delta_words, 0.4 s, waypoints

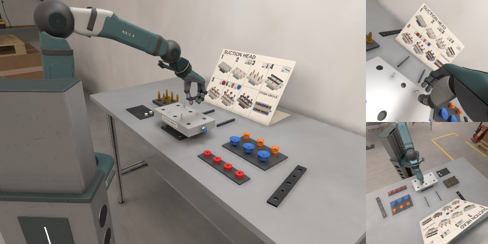R 44 369 976, 0 100 0, 85 0 53, 17, tips 15 32 124, 24 64 125, 6 63 125. Base. Camera 511, 0 43 90, 100 1 0

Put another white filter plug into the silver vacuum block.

R left 119 down 15 away 90 ccw 18 close 1t500499500i499497499m500500500 B500500500
